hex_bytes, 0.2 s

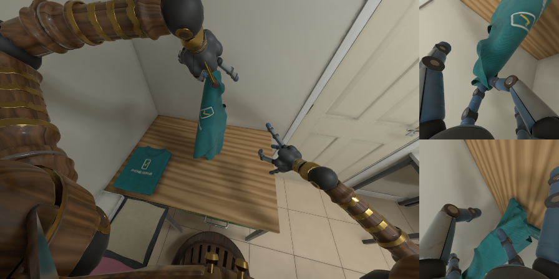R 313 603 452, -32 48 82, -92 3 -38, 56, tips 0 -38 179, 146 0 157, 0 38 179, -140 0 163. L -6 236 573, 16 67 72, -34 72 -60, 0, tips 0 9 178, 116 0 177, 7 -8 180, -116 0 177. Base. Head 11 49. Camera 1676, 0 76 65, 100 0 0

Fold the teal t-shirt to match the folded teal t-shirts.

80183C7F67F57E484BB6D8008008008008008008008008008008008007D579A7AD84B7B2724FFF800800800800800800800800800800800800800800800800800
